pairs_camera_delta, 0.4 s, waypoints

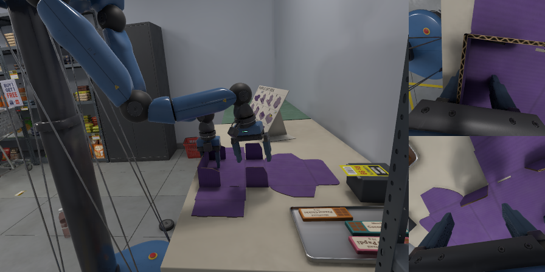R 170 75 809, 26 92 30, -87 9 48, 94. L 31 125 1013, 12 95 28, 98 -7 -19, 50. Base. Camera 1222, -9 -95 -28

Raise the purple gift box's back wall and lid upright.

R: position x=+6 y=+35 z=-9 rotation rx=-6.5 ry=-12.5 rz=-4.1 | L: position x=+0 y=+11 z=+4 rotation rx=+0.4 ry=-0.1 rz=+1.6 grip=-1 | base forward=+0 left=+0 turn_left=+0.0
